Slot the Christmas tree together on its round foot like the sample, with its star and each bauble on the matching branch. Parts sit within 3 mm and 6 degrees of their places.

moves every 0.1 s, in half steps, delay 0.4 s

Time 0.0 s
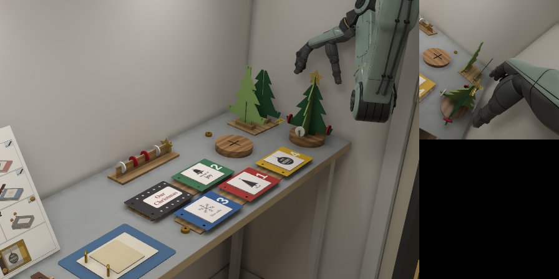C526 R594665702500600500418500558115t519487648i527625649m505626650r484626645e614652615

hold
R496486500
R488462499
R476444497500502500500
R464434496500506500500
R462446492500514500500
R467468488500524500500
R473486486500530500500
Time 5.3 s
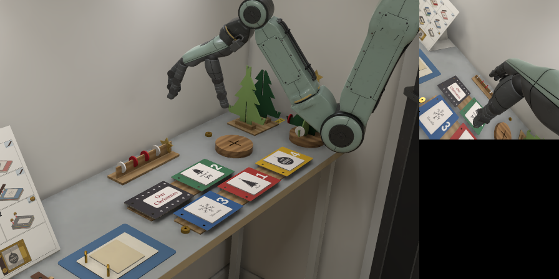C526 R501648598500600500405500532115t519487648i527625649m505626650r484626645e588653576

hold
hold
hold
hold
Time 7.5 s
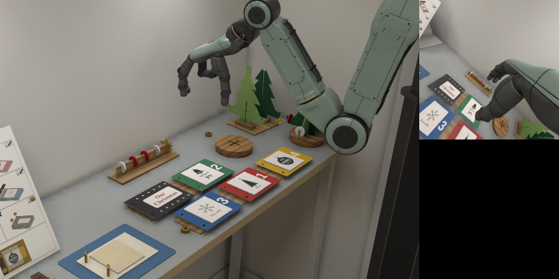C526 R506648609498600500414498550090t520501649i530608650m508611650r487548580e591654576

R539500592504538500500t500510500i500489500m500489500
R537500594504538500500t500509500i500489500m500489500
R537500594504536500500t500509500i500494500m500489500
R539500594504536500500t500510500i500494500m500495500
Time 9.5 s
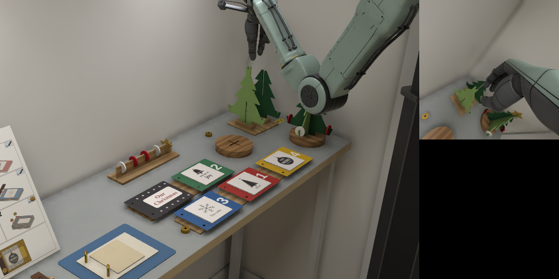C526 R545648702504600509536491593024t520534649i531578650m508578650r487548579e578641611

R516532537502520498500
R509534521502512498500
R504526508
hold
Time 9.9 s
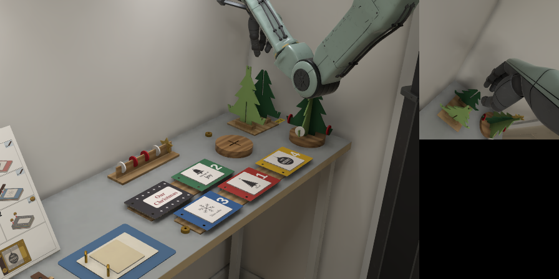C526 R550652716506599508559490580024t520534649i531578650m508578650r487548579e575635620

hold
hold
hold
R502518504
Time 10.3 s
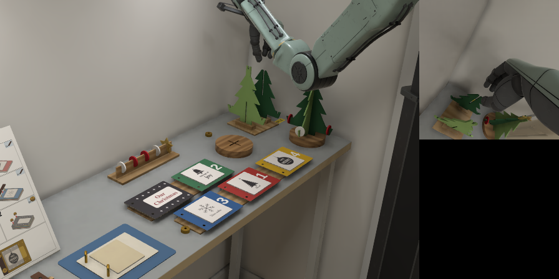C526 R552658720508599508565488575024t520534649i531578650m508578650r487548579e575634621

R506536506
R508548506500502502500
R506550506
R504550504
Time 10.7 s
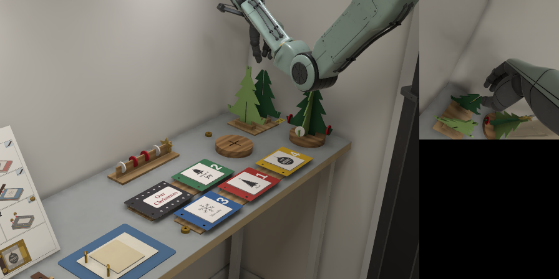C526 R552659720508599509565488575024t520534649i531578650m508578650r487548579e575634621

R504546502
R502536502
R502526502
R502514500
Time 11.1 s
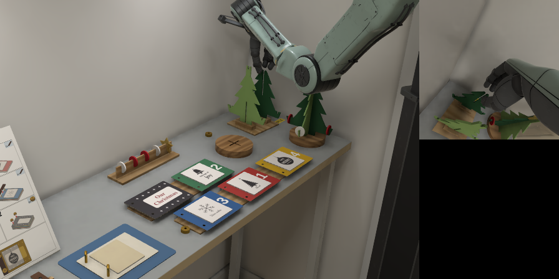C526 R553670722507599508565489575024t520534649i531578650m508578650r487548579e577636620

hold
hold
hold
hold
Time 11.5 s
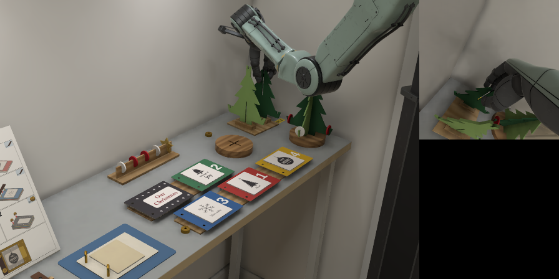C526 R554677722507599508565489575024t520534649i531578650m508578650r487548579e578637619

Rt500504500i500497500m500496500
Rt500505500i500495500m500495500
Rt500505500i500495500m500494500
Rt500504500i500495500m500494500
Rt500504500i500495500m500494500
Rt500504500i500495500m500494500
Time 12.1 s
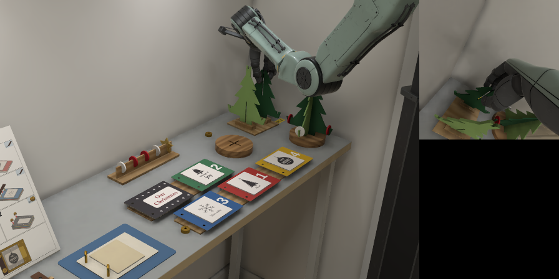C526 R554677722507599509565489575019t520537649i531576650m508575650r487548579e578637619

Rt500504500i500495500m500494500
Rt500504500i500495500m500494500
Rt500504500i500495500
Rt500504499i499498499m500497498
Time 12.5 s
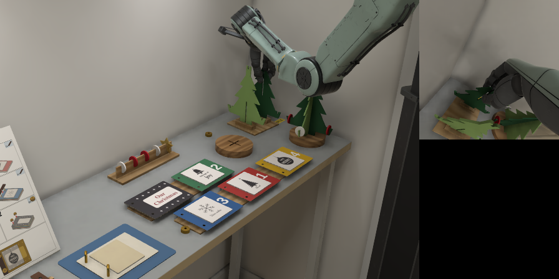C526 R554676722507599509565489575007t520542649i531569650m508567650r487548579e578637619

Rt501513495i498495497m499494496r500500497
Rt502522491i498491496m499490494r500500496
R500490500t503524490i498490496m499488493
R500474500i498489496r500500497
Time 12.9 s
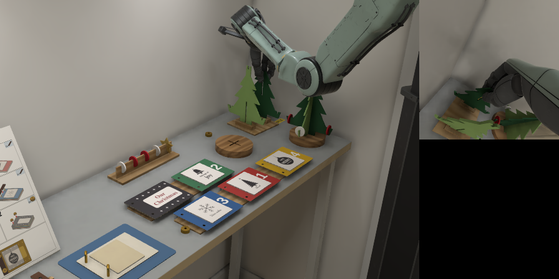C526 R554676722507599509565489575001t520544649i531565650m508564651r487548579e578637619

R500452496502496498500m499487494r500500497
R499432488502488496500m498488494r500500497
R499418478502478496500t502523491r500501497
R500410470504472494500r500501497
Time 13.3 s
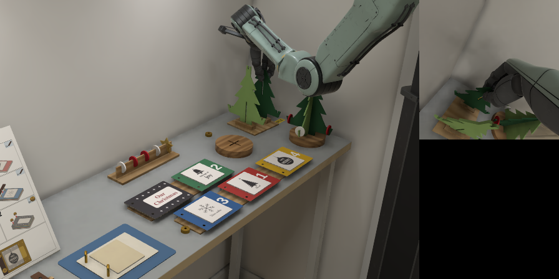C526 R554674722507599509565489575000t520547648i530564649m509563650r487548575e578636619

R502410466506468492500
R502410466506466492500r500501497
R500412466506464492500
R500414464506464492500
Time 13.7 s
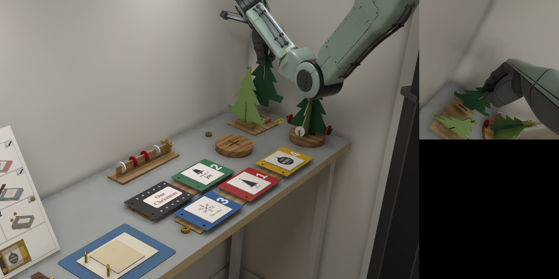C526 R554657718509599513553485583000t520546648i530564650m508563650r487549571e579639616

R500420462506466494500r500502498
R500424460508466496500
R498432458508466496500
R497442454508466496500
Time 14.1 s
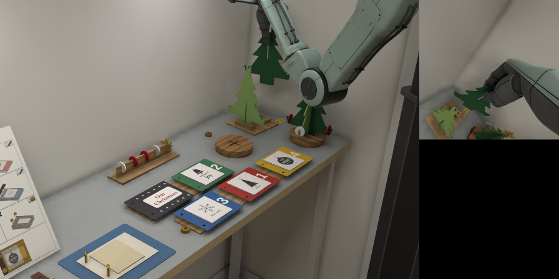C526 R554637711510597521528477593000t520547648i530564650m508563650r487550569e581641612

R491462445508466496500
R488486435508466496500
R484512427508466498500
R482538423508464500500
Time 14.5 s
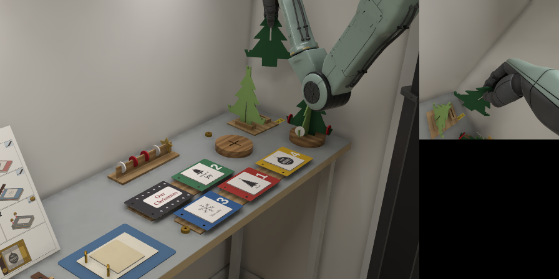C526 R553622702506595530502470595000t520547648i530564650m508563650r487552567e583643610

R482558427508464500500
R484566433510466501500
R484572439510466503500
R485574443508464504500
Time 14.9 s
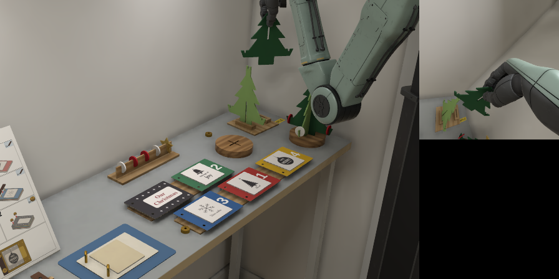C526 R550622689500593537480464591000t520547648i530564650m508563650r487552567e587648601

R487576445508464504500
R487576447508466504500
R487580449508466504500
R489584451508466506500
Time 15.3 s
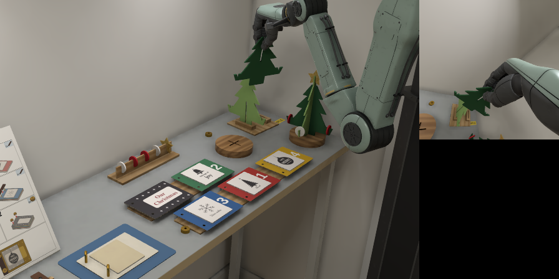C526 R546636674490590542457458580000t520547648i530564650m508563650r487552567e602655578

R490584457508470506500
R492578465506476504500
R493566476504482504500
R497552488502490504500
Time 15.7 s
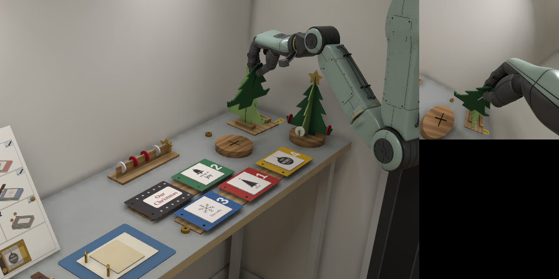C526 R543653663476587544439452563000t520547648i530564650m508563650r487552567e616654557

R498534494500494502500
R500516498t501522491
hold
hold
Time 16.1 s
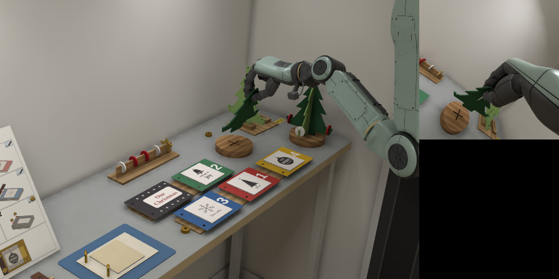C526 R540668656466584543431447550000t520547648i530564650m508563650r487552567e621652545

hold
hold
R500512498502496502500
R502522498506492502500
R506522496504494502500
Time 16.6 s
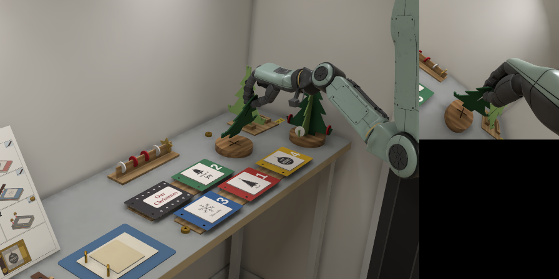C526 R540671656465584542431447549000t520547648i530564650m508563650r487552567e621651544

R510514493
R513512489
R513510491
R508508494
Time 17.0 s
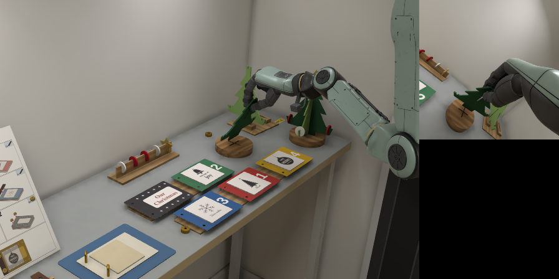C526 R541674655463582543430445545000t520547648i530564650m508563650r487552567e620651543

hold
R498502502498500496500
R492498506494500494500
R483492511491500489500
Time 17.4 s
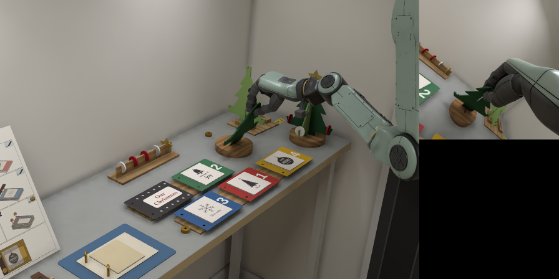C526 R543677653462582543430445545000t520547648i530564650m508563650r487552567e620650539

R477488517487500483500
R471486520485500479500
R469486524483500479500
R469488524483500479500
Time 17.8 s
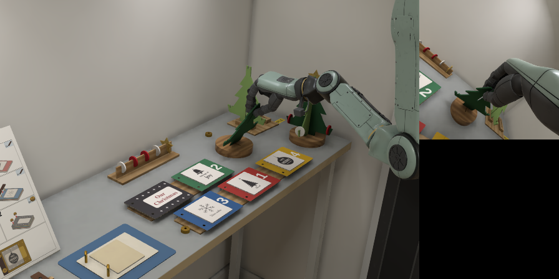C526 R542677654466585539427450547000t520547648i530564650m508563650r487552567e620651543

R469488524483500479500
R469490524485500479500
R471492522485500481500
R477496515489500487500
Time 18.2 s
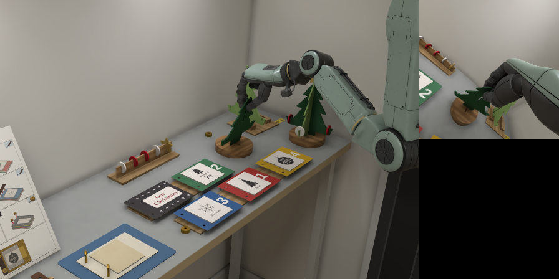C526 R536675658478593530422465551000t520547648i530564650m508563650r487552567e616654555

R485496509492500492500
R492498504
hold
hold
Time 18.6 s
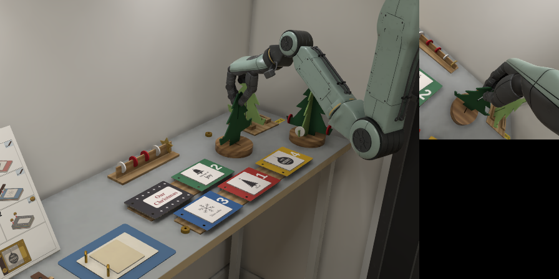C526 R530673663492598519418483555000t520547648i530564650m508563650r487552567e607655572

hold
hold
R498500502500500498500
R494500504498500496500
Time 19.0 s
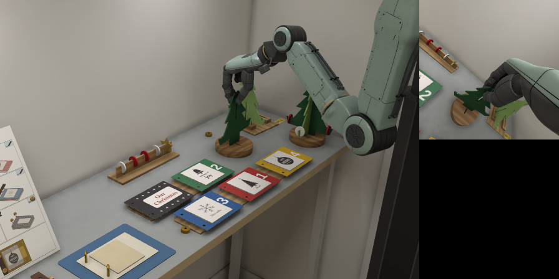C526 R529673664495598517417486555000t520547648i530564650m508563650r487552567e604655576

R492502506494500496500
R495506510494500498500
R499508510494500500500
R504506508494500502500
R506504508494500504500
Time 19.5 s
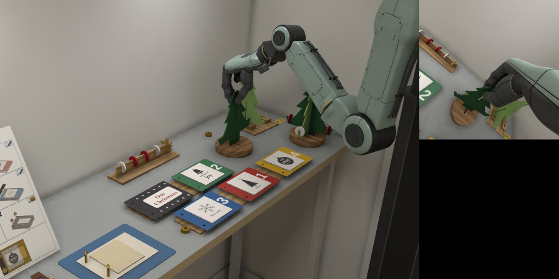C526 R528673664497599516417489555000t520547648i530564650m508563650r487552567e602655578

R508504508496500506500
R507504510496500506500
R508506508496500504500
R506506508496500504500
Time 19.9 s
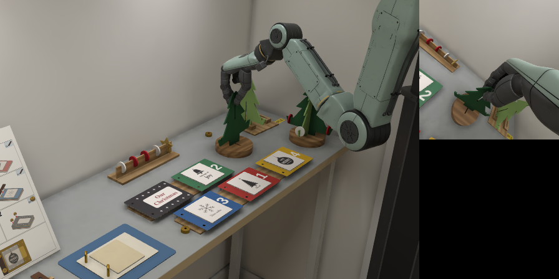C526 R528675666497599512417491555000t520547648i530564650m508563650r487552567e601654580

R506504508494500504500
R508504508494500504500
hold
hold
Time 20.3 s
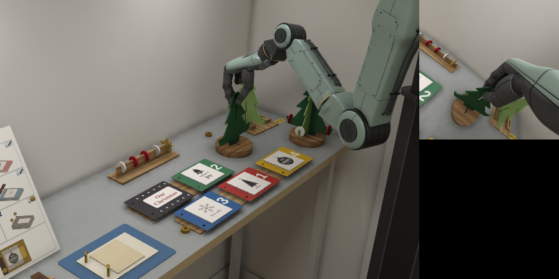C526 R530676668493599508418490556000t520547648i530564650m508563650r487552567e601654582

hold
hold
hold
Rt500517494i498492497m500491495
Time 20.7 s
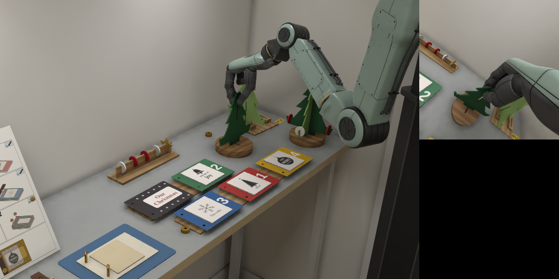C526 R531676669491599504418490556000t520547648i530564650m508563650r487552567e601654583

Rt500506498i499497499m500497498
Rt500499500i500501500m499500500
Rm499501500
Rt500499500i500501500
Ri500501500m500501500
Rt500498500i500503500m500503500
Rt500493500i500507500m500510500r500498504
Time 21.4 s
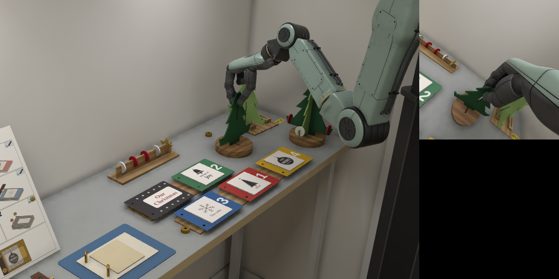C526 R531676669491599504418490556001t520545648i530566650m507564650r487552567e601654583

Rt500489500i500510500m501513500r500497507
Rt500492500m501510500r500497509
Rt500496500r500498507
R500500500m500501500r500499505
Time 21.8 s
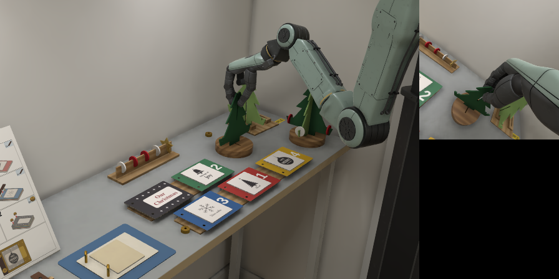C526 R531677669491600504418490556005t519543648i530568650m507566650r487552567e601654583

R500498500r500500503
R500484500r500500502
R500468500
R500454500r500500501
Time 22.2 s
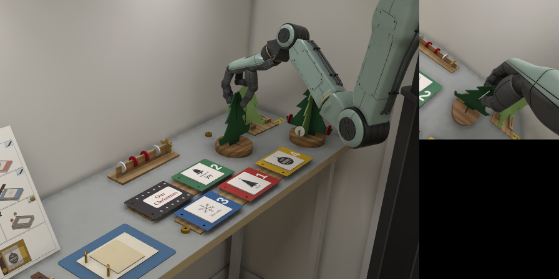C526 R531677669491600504418490556024t519534648i530577650m508578650r487548577e601654583

R500446500
R500448500
R500460500
R500476500
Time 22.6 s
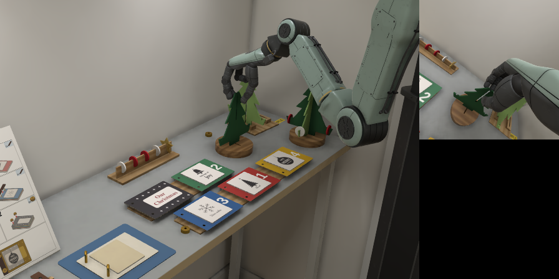C526 R531672669491599505418490556024t520534648i530577650m508578650r487548579e601654584

hold
R500500500
hold
R500498500
